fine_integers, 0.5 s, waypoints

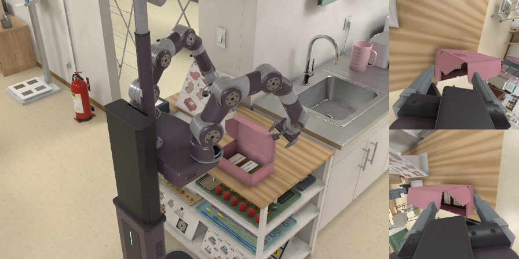R 490 -220 250, 25 55 -80, 17 -84 -52, 92. L 494 102 250, 12 -54 -83, -7 -84 54, 92. Base. Camera -870 -1142 1393, 56 61 -57, 73 -68 -1
49023,-22048,25030,-25389,-1214,-3905,9182,49406,10242,24972,25667,-408,1752,9233,0,0,0

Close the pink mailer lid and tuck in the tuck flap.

49939,-18123,23030,-24565,-1259,-3845,9182,50269,6029,22972,24845,-492,1598,9233,-13,58,3
